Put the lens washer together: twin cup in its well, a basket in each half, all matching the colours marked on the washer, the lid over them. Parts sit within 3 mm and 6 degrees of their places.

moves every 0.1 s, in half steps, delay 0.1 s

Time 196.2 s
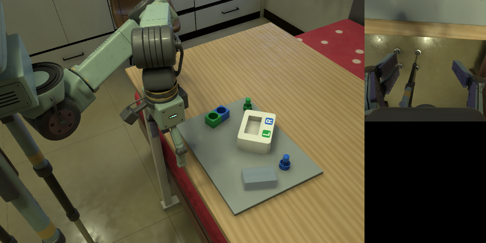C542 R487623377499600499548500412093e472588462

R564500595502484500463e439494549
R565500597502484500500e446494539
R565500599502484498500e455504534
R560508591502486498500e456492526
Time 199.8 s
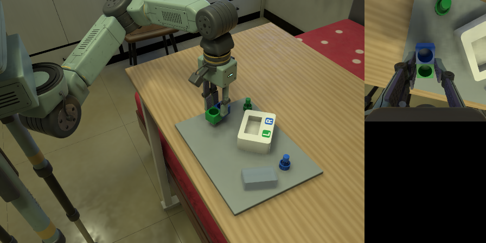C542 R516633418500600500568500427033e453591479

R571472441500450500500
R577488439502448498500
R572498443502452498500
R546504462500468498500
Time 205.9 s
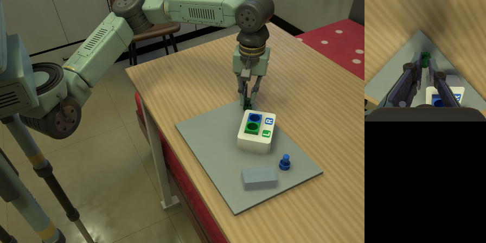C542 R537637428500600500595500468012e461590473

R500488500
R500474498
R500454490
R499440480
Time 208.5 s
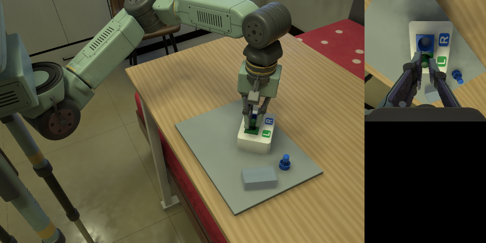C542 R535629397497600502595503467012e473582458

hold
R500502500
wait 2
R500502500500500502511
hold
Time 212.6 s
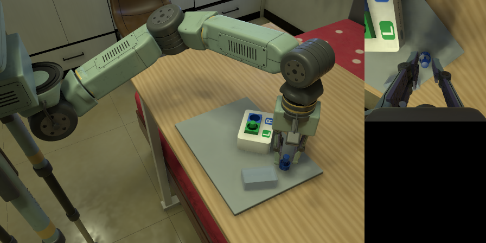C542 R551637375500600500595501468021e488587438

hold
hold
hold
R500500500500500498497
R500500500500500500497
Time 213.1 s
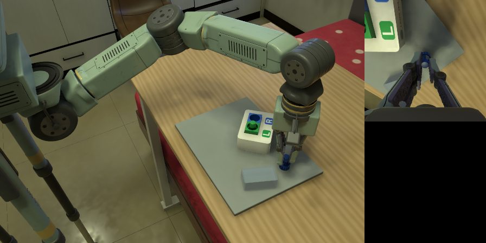C542 R551637375500600500595501468012e488587438

R500498500500500500497
R500500498500500500497
R500500500500500500497
R500500500500500500497
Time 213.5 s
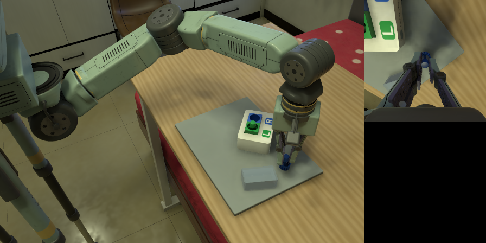C542 R551637375500600500595500468012e488587438

R500500500500500500497
R500500500500500500497
R500500500500500500497
R500498500500500500497
R500488500500500500497
R498472502500500500497
R494446511500500500497
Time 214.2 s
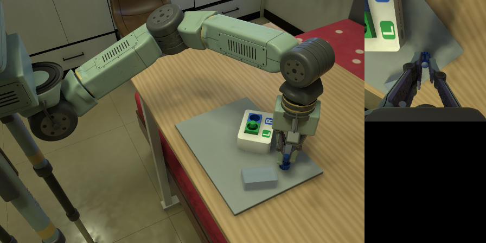C542 R551636375500600500595500468012e488587438

R488428526500500500497
R478428550500500500497
R468440574500500500497
R461464592500500500497
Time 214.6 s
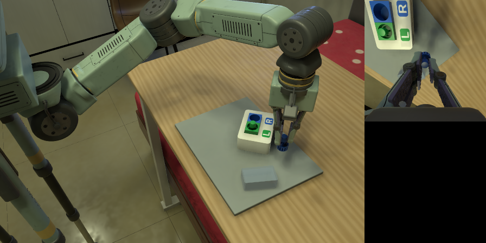C542 R549622381500600500595500468012e484581441

R457486596500500502497
R464502585500500502505
R470512564
R484520535
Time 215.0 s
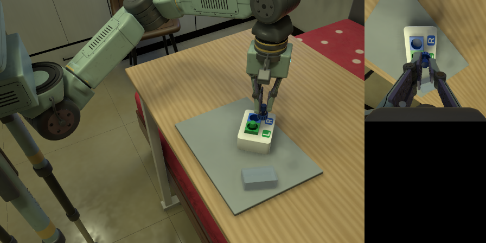C542 R540618400501600500595499468012e473579456

R492522515
R499514504
R500506502
hold
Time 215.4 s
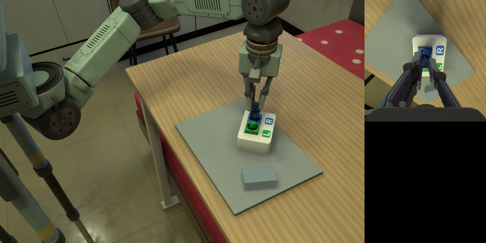C542 R538621405500600500595500467012e470581460

hold
R502504500
R502508500
R500514500
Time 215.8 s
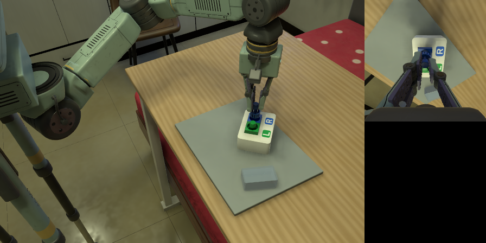C542 R538622405500600500595500468012e470581461

R500518500
R500520500
R500522500
R500522500
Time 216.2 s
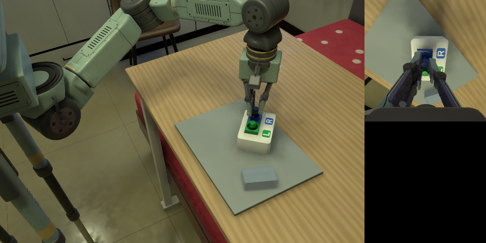C542 R538626405500600500595500467012e470582461

R500520500
R500516500
R500510500e498498500
R500504500
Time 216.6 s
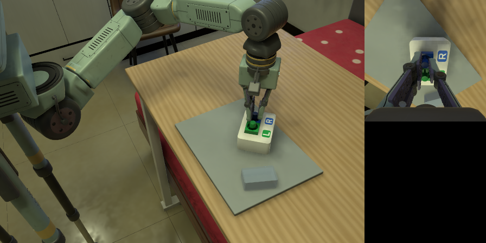C542 R538630405500600500595500468012e470584462

hold
hold
R500502500500500500511
hold
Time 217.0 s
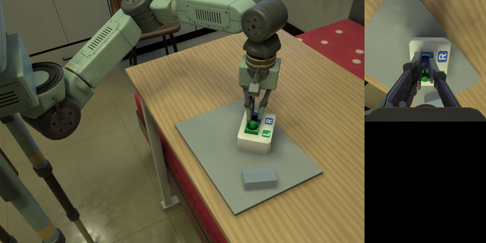C542 R538630405500600500595500468012e470584462

R500500500
hold
hold
hold
R500488500500500500533
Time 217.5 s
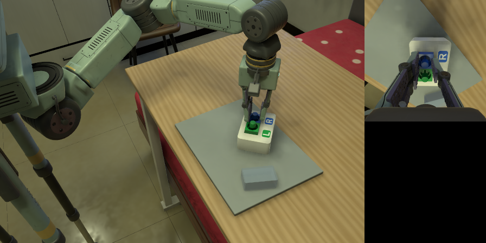C542 R538630405500600500595500468023e470584462

R500476498500502500500
R498470488500510500500
R498476476500520500500
R496488452500540500500
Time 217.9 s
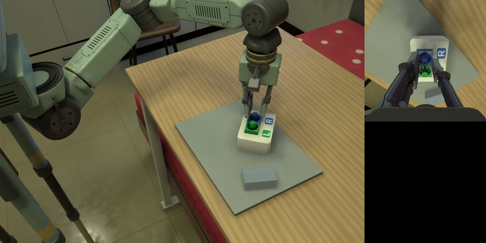C542 R538626404500600500594500465023e470582461

R492496430500558500500
R491500408500574500500
R489502396500584500500
R488504394500586502500
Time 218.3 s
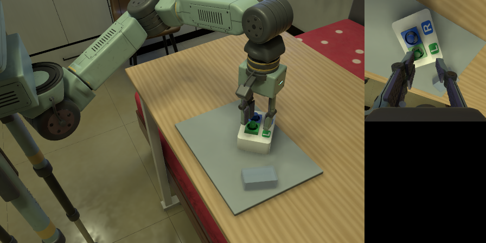C542 R536624390500600500572500431044e477583454

R490508402500580500500
R493524420500566500500
R494540438500550500500
R496540466500528500500
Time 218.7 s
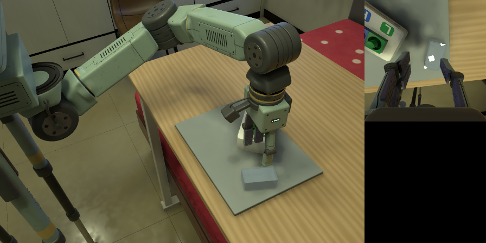C542 R534627369500600500521500402056e486587442

R498528486498512500500
R499516496
hold
hold
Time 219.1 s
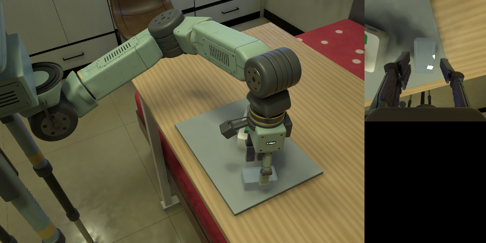C542 R534633364500600500508500400056e489591440

hold
hold
R500506502500504500500
R503512504500506500500
R503522504
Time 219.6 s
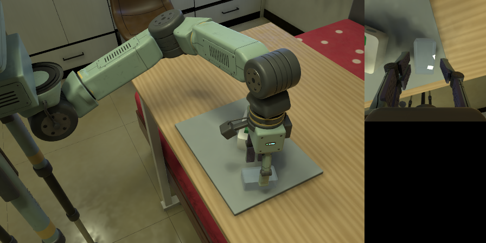C542 R534634365500600500506500400056e489591440

R500530502
R500526500
R500516500
R500508500
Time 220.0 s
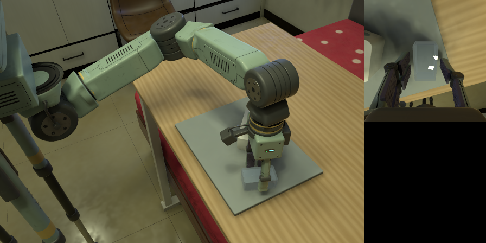C542 R534640365500600500505500400056e489594441

hold
hold
R500500500500500500479
hold
hold
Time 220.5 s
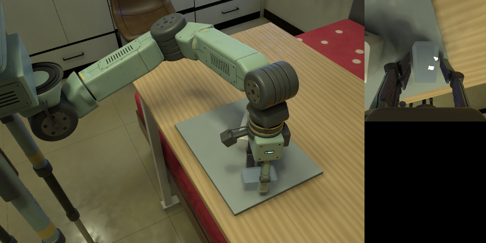C542 R534640365500600500505500400055e489595441

hold
hold
hold
hold
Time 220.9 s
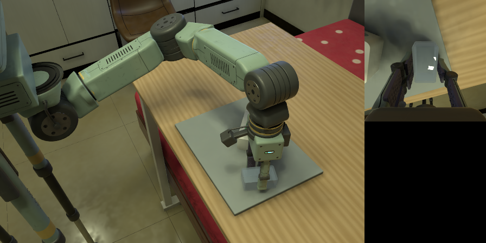C542 R534640365500600500505500400041e489595441

hold
R500500500500500500490
hold
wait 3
R500488500
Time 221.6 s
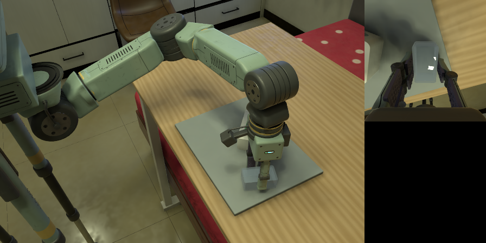C542 R534640365500600500505500400041e489595441

R500474502500498500500
R500450512500490500500
R502432526500476500500
R504428546500456500500
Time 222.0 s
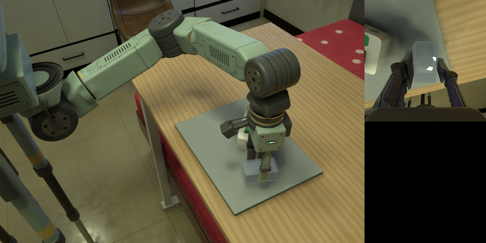C542 R534632367500600500511500401041e488592441

R504440562500440500500
R505460578500428500500
R504482585500424500500
R506494586502420500500
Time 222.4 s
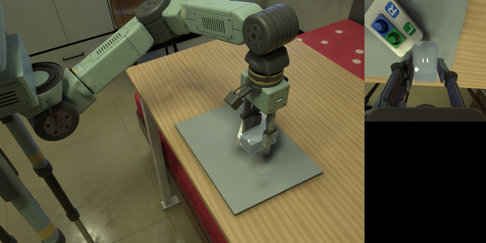C542 R535621381500600499555499416041e481584448

R506498582502422502500
R506500570500432500500
R504500558500446500500e468484526
R502502534500468500500
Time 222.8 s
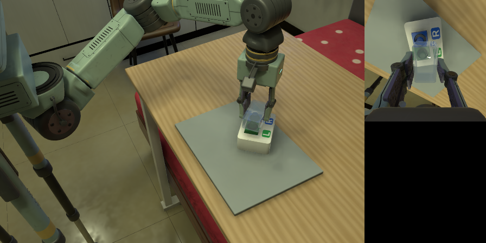C542 R536621398500600500590500456041e473581457

R501504518502482500500
hold
hold
R500500500
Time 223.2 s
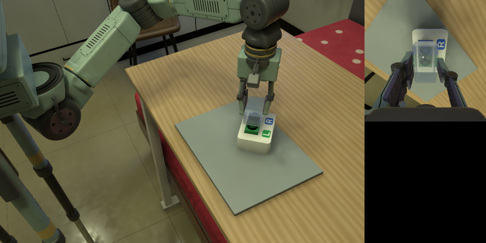C542 R536622401500600500595500468041e470579459

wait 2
R500504500
R500510500
R502518500
R502524500
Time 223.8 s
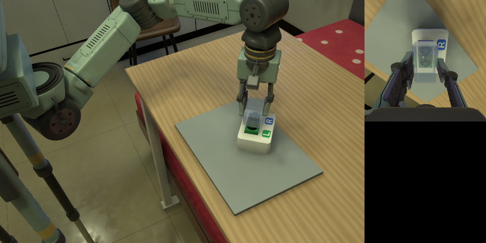C542 R536623401500600501594500467041e470580459

R500526500
R498526500
R500524500
R500524500
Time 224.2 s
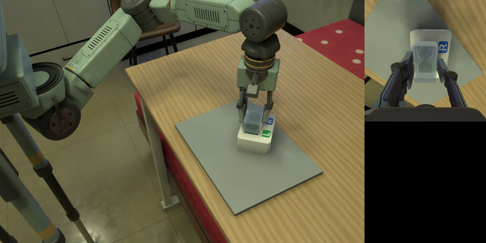C542 R536628401500600501594500467041e471582460

R500526502
R500524502
R502514502
R502508502
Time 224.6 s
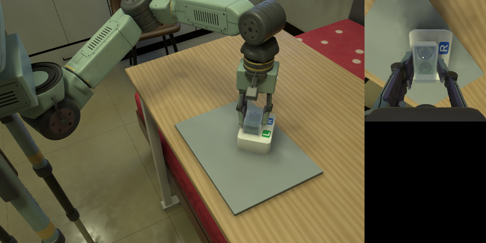C542 R536630401500600500594500467041e471583461

R500506502500500500500
hold
hold
R502506500500500502512
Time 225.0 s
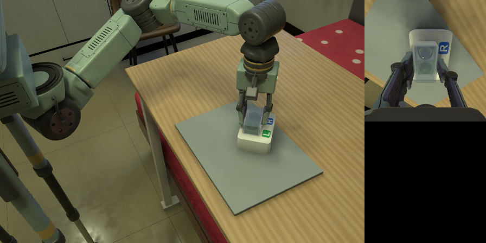C542 R536630401500600500594500467041e470583461

hold
R500504500500500500500
hold
R500496500500500500540
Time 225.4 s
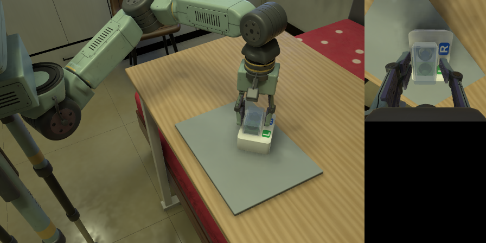C542 R536631401500600500594500467053e471583461

R500486500500500500540
R500470500500500500540
R500446500500500500540
R500428500500500500540
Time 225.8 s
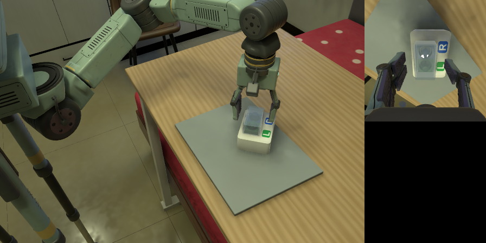C542 R536626401500600500594500467076e471582461

R500420500500500500540
R500418500
R500438498
R500462500
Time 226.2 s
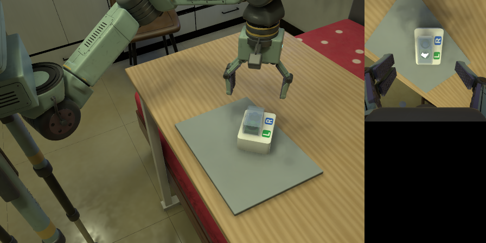C542 R536609401500600500595500467110e470575456

R500482500
hold
hold
hold
